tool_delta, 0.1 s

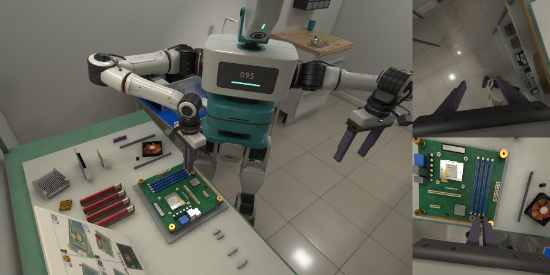R -20 647 634, 0 100 0, -60 0 80, 8. L 506 505 579, 0 100 0, -95 0 -31, 90. Base. Camera 703, 4 63 78, 100 -7 0

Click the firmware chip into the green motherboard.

R500500502500500500492 L500500500
